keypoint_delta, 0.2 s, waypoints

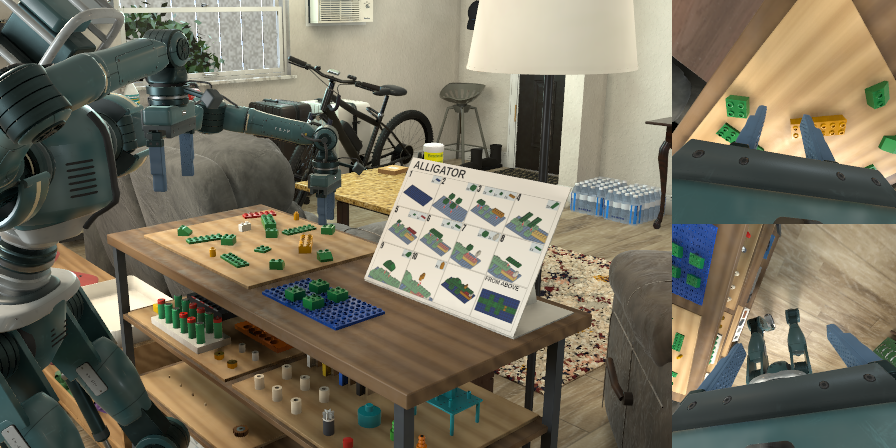R -274 263 1242, 0 100 0, -18 0 -98, 110. L -32 517 1897, -1 100 -1, -33 -1 -94, 47. Base. Camera 590, 0 27 96, 100 1 0

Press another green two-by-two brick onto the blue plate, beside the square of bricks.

R500500500 L502503547506501501498499503 B500500500
